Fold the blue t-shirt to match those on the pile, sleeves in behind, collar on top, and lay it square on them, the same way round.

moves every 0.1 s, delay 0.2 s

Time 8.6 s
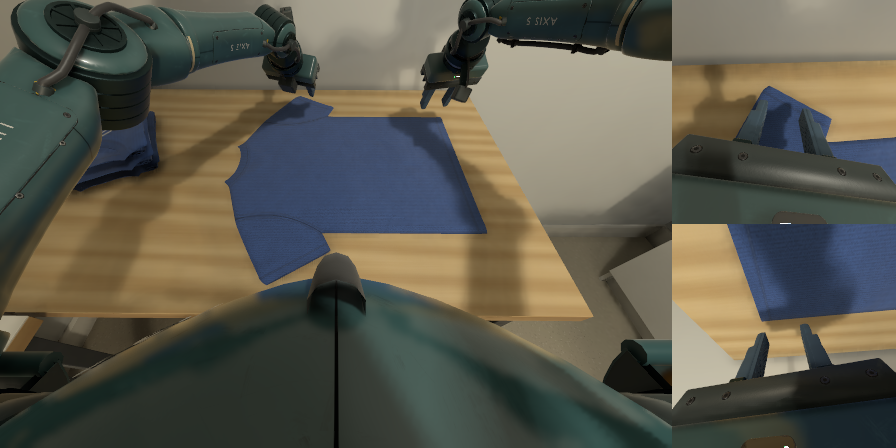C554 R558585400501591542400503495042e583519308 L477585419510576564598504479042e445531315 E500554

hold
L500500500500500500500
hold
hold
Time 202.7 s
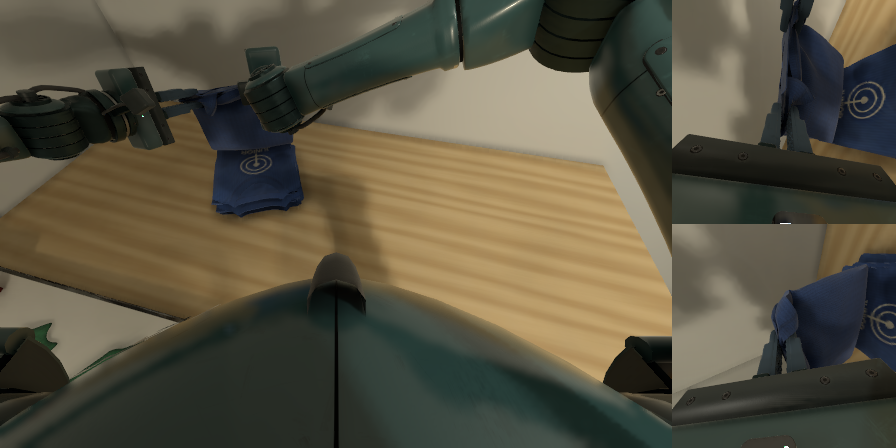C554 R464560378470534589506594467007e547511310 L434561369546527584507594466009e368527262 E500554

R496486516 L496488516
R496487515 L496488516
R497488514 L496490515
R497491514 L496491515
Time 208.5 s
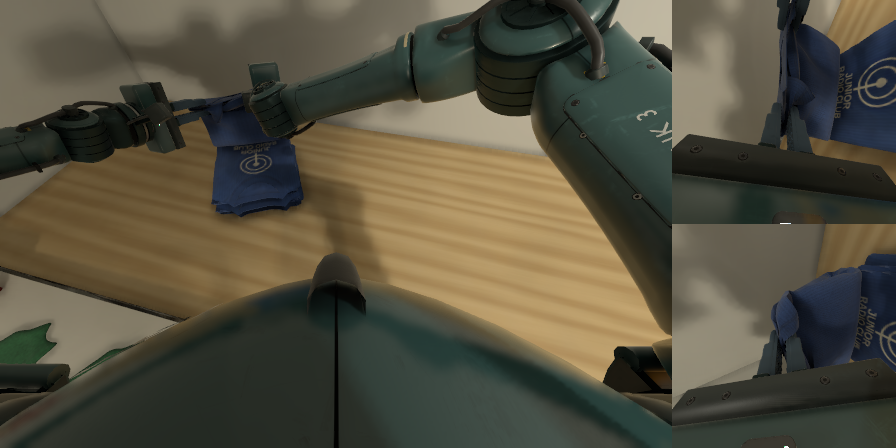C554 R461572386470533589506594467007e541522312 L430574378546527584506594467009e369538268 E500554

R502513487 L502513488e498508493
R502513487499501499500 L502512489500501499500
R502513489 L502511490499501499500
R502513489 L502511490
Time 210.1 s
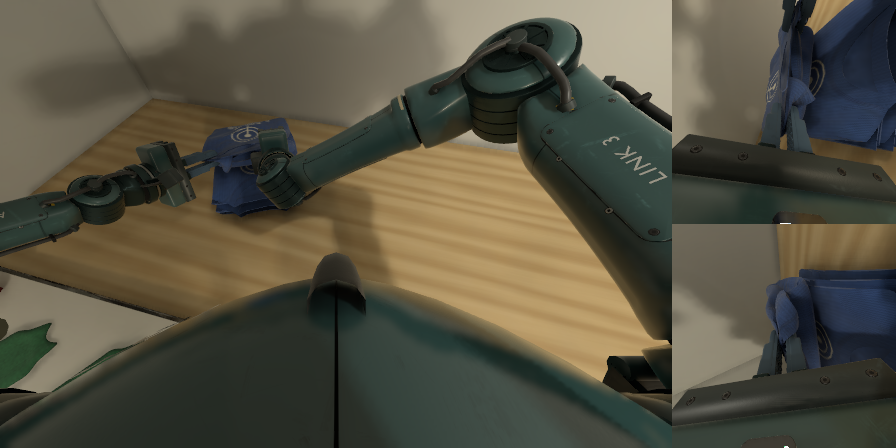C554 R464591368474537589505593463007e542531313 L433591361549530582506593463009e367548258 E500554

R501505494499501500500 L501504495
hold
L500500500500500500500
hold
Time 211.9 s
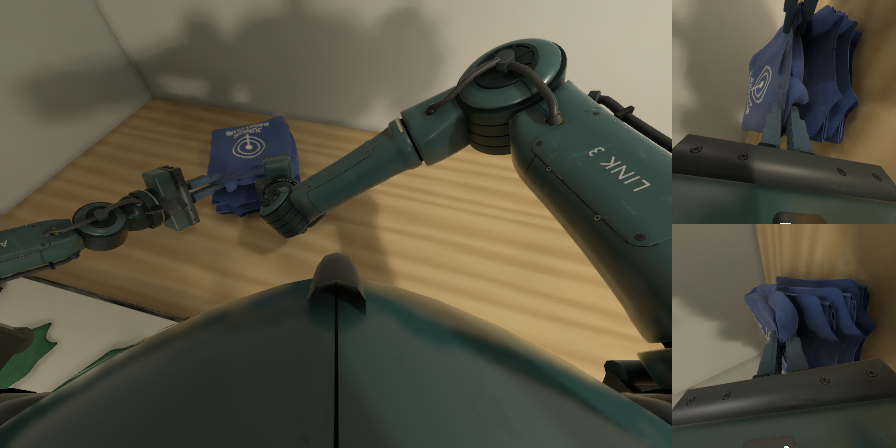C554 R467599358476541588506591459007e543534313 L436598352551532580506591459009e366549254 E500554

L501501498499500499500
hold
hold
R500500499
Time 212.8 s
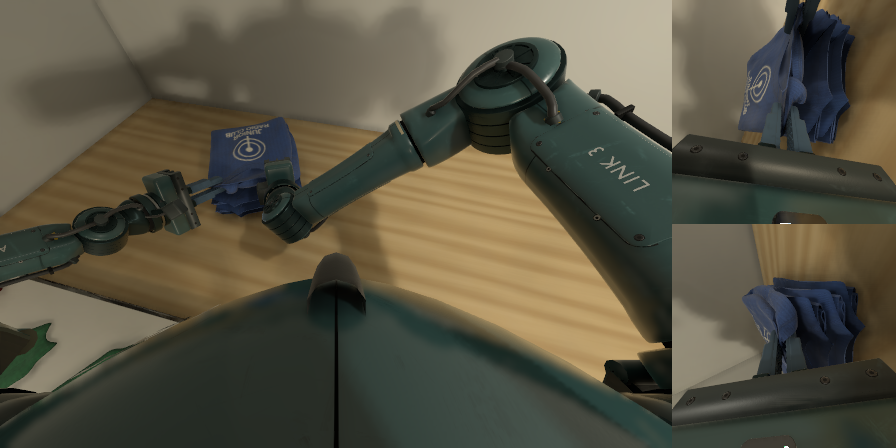C554 R467599356476541588506591459007e542534313 L436599350551533580506591459009e366549253 E500554

R501500497
R501500497500500500510 L501499499500500501508
R501499498 L500498499
R501497500 L500497499500500500510
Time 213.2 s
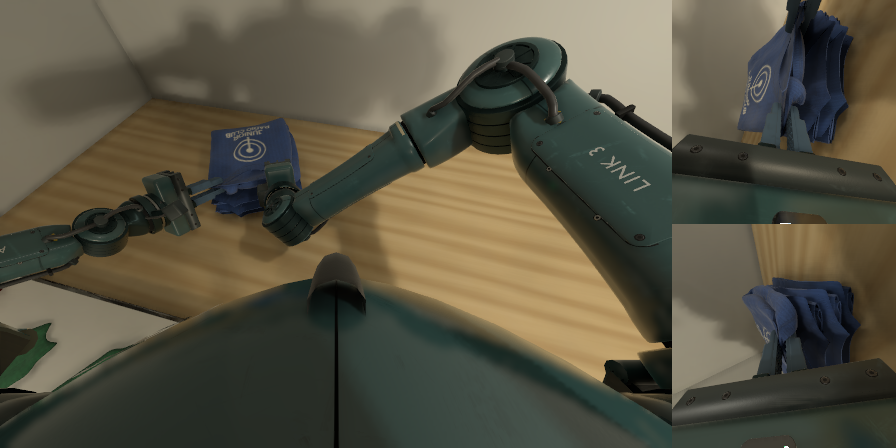C554 R467600355476541588506591459007e542534313 L436599349551533580506591459009e366549253 E500554

R500497500500500500497 L500498500500500500504
R500498500500500500505 L501499500
R500498500 L501498500
L500498500500500499507
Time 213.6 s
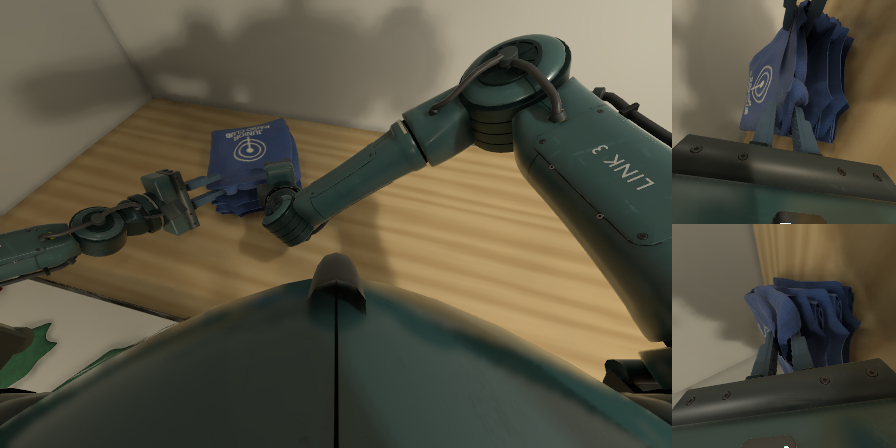C554 R468599355476541588506591459015e543533313 L436598349551533580506591459016e366548253 E500554

hold
L500501500500500500500
L500500500
hold
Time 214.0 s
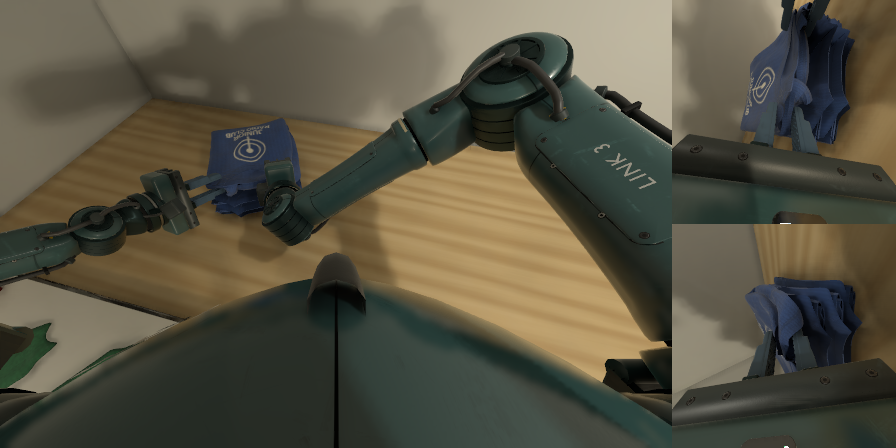C554 R468598355476541588506591459022e543533313 L436598349551533580506591459022e366548253 E500554

hold
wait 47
R500500498 L499500498
R501500495 L498500496
R502499492 L496499493
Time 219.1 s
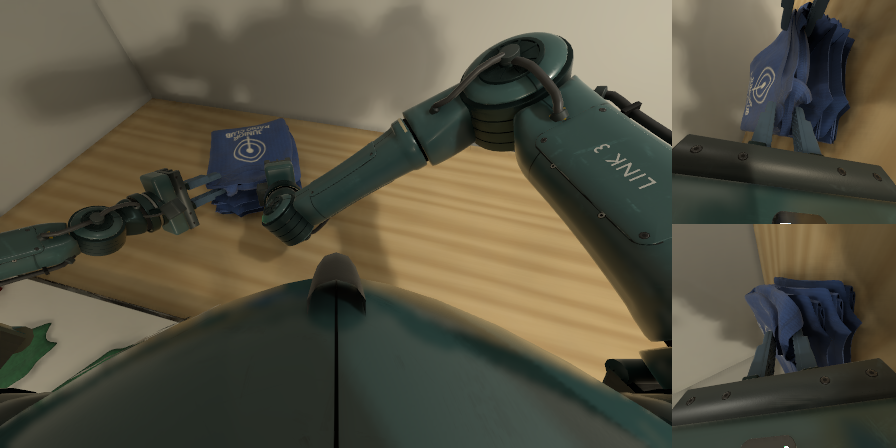C554 R468598355476541588506591459022e543533313 L436598349551533580506591459022e366548253 E500554

R503498490 L494498491
R503498488 L493498490
R504498488 L493498489
R504498488 L493499490
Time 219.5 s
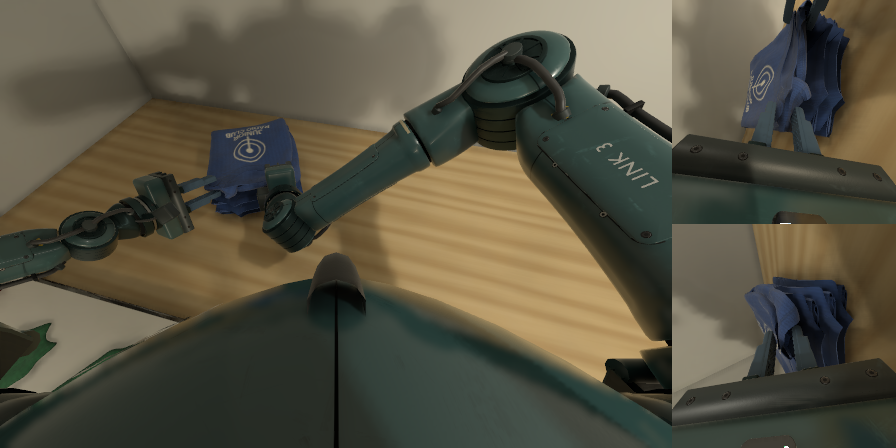C554 R469598351476541588506591459022e543533314 L435597346551533580506591459022e365546250 E500554

R503498489 L494498490
R503498489 L494497490
R503497488500500500503 L494497490500500500503
R503497488 L494497490
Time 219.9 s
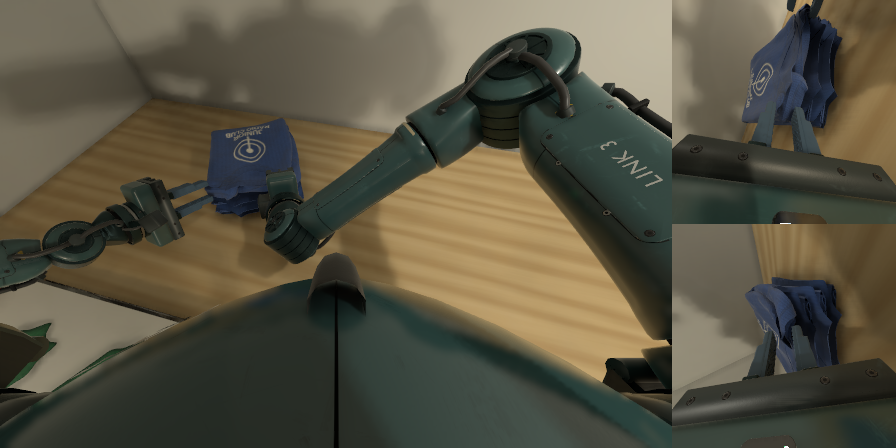C554 R470597346476541588506591459022e544532314 L432596342551533580506591459022e364543246 E500554

R503497488 L493496489
R504496487 L493496488
R504495487e497494499 L492496488
R504495486 L493495488
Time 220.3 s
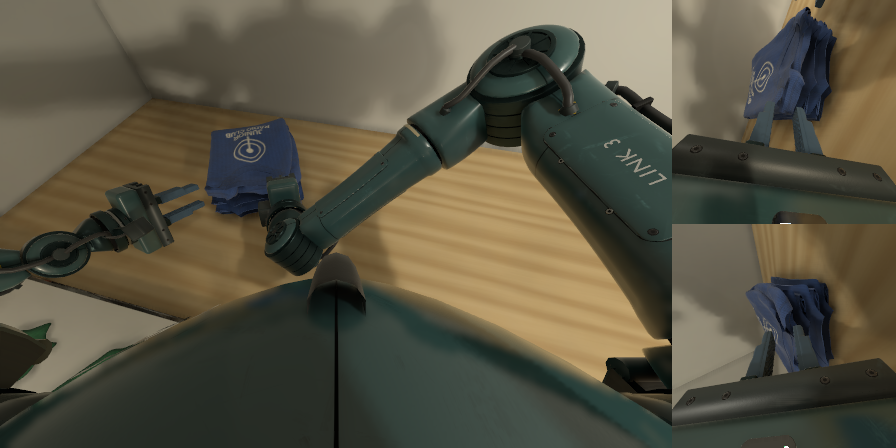C554 R472595340475541588506591459025e544531314 L429595337551533580506591459025e363537242 E500554

R503496487 L493495489
R502497492 L496497493
R501499497 L499499497
hold
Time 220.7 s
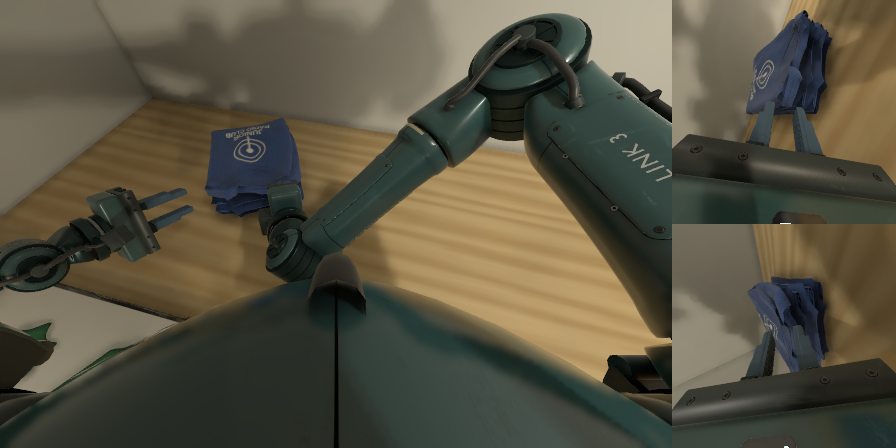C554 R473593335475541588506591459025e544530313 L426593332551533580506591459025e363532238 E500554

hold
R505498500500500500505 L497498493500500500506
R510496499500500500510 L495496487500500500510
R513494499 L493495484e502480492
R514493500500500500506 L493494485500500500505
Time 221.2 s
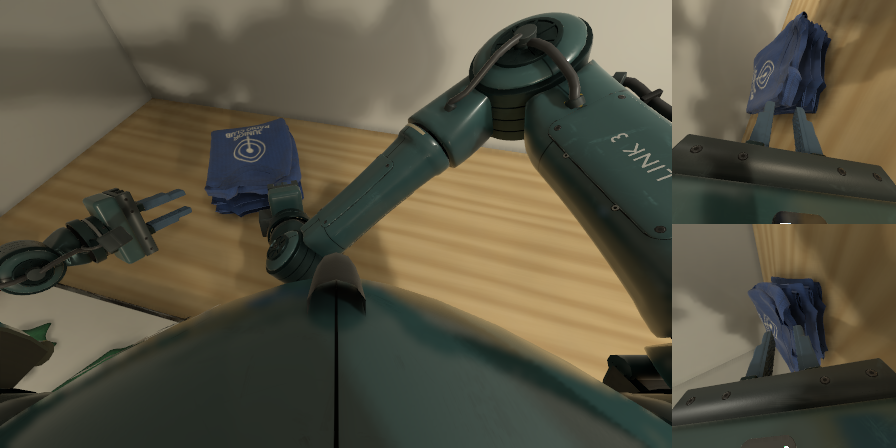C554 R474593335476541588506591459026e544529313 L426593331551533580506591459027e363531237 E500554

R514493501 L493494486
R515493501500500500504 L493493488501500500505
R516493502 L492492490
R517493503499501500508 L492492492500500500505
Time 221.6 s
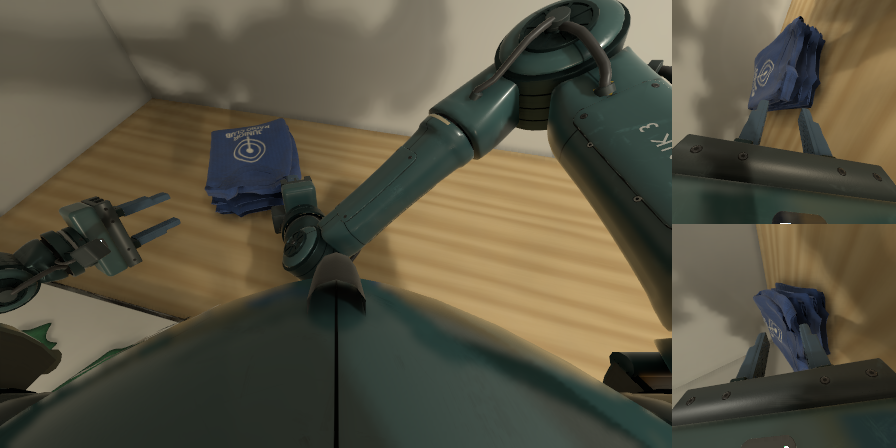C554 R480590335475541588506591459044e551526314 L422590324551533580506591459044e365521233 E500554

R517492503499500500500 L492492495
R517491503498499500507 L493491497500501500508
R518492505498499499500 L492491499
R520491507498499499508 L491490501499500500508
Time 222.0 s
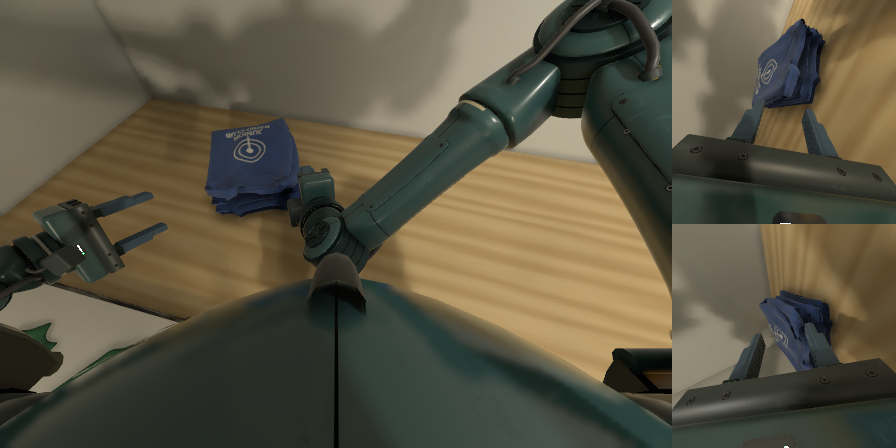C554 R486587336476542588506591458053e557523314 L419587321551533580506591459050e366516231 E500554

R521491508498499500500 L490490502
R522489508498499500507 L490488503500500500508
R522489510498499500500e527483489 L488488503500500500500
R523489511498499499508e530483488 L487487503500500500508
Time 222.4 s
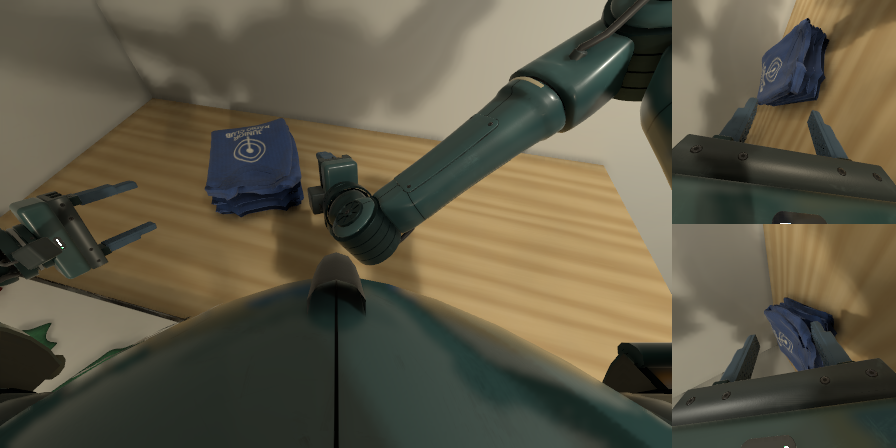C554 R494584338474544586507589456068e568518311 L416583322551534579506591458066e368511230 E500554

R524489513498499499500e531485486 L486486503499500500500
R525488513498499500507e533487484 L485485503499500499508
R526488514498499500500e535491482 L484485504
R525488514498499499500e537500482 L485485504
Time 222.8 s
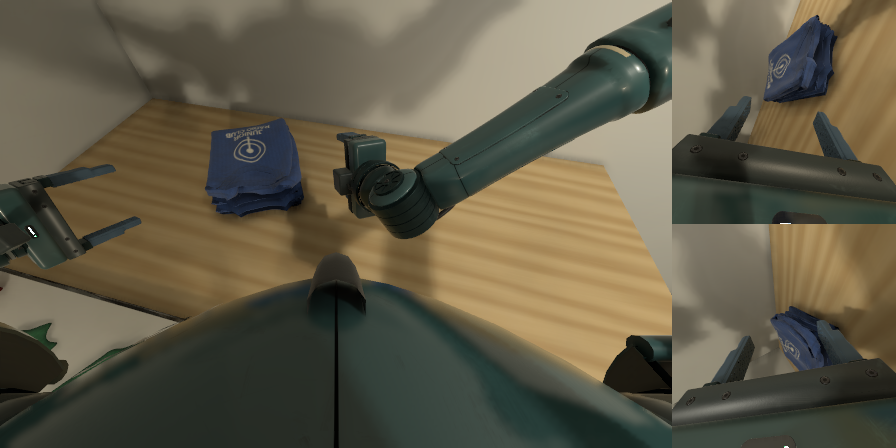C554 R504579343473547584508588453083e580512307 L411578323551534579506590458082e370505229 E500554

R516492509e526505488 L491490503
Re509504496
L499500500
hold
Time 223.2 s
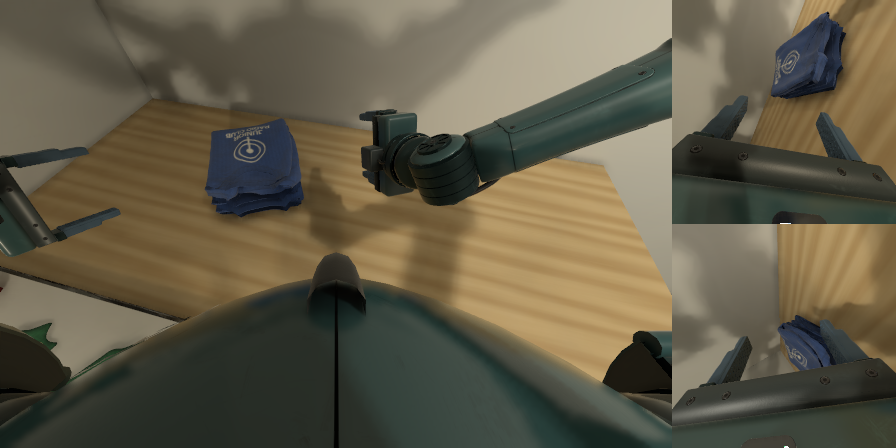C554 R513575348472549583509587451090e593510300 L405572324551534579506590457090e373499230 E500554

hold
hold
hold
hold
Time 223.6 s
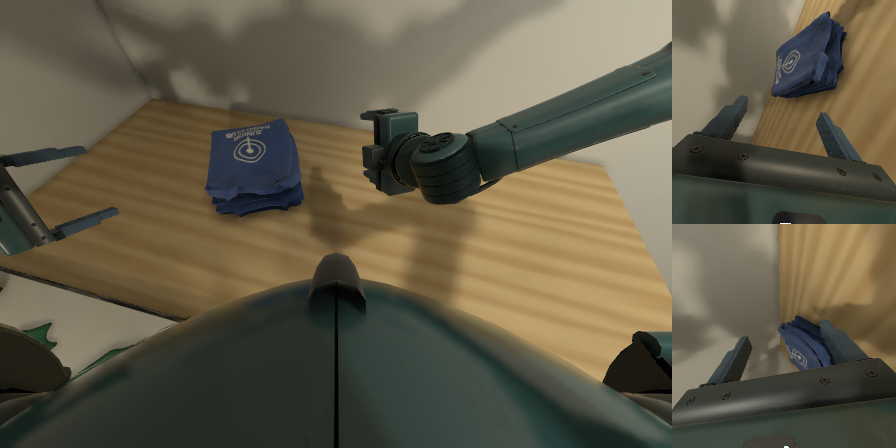C554 R513575348473549583510587451090e594511300 L405572324551534579506590457090e373499230 E500554

hold
hold
hold
hold
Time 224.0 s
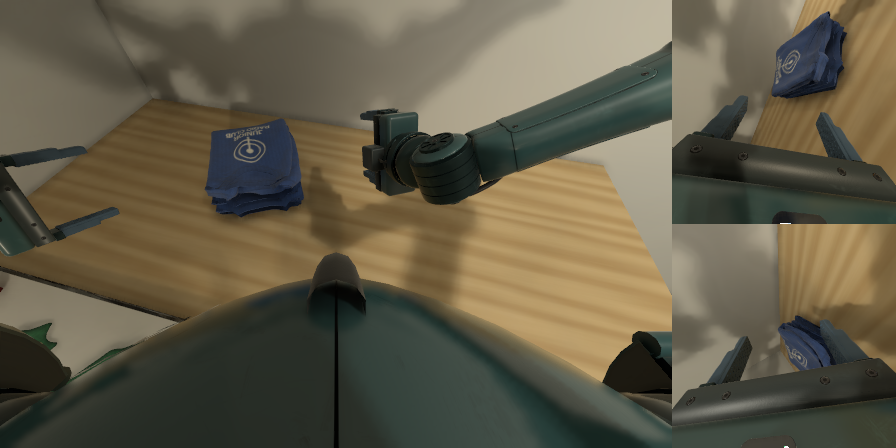C554 R513575348473549583510587451090e594511300 L405572324551534579506590457090e373499230 E500554

hold
hold
hold
hold
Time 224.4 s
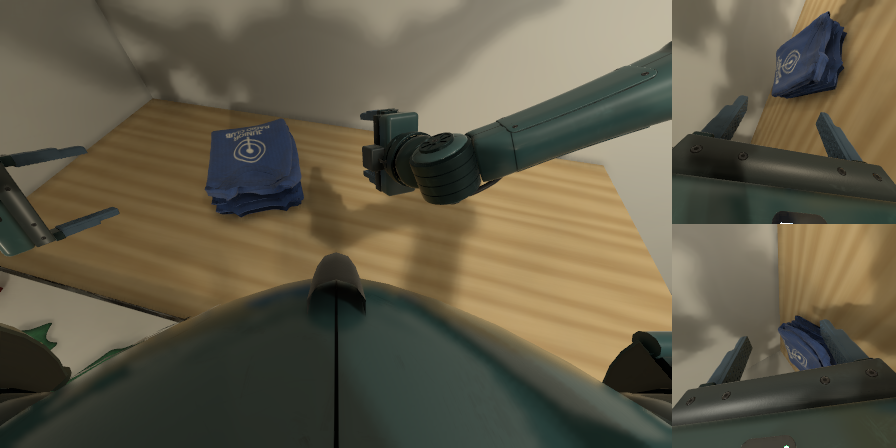C554 R513575348473549583510587451090e594511300 L405572324551534579506590457090e373499230 E500554

done
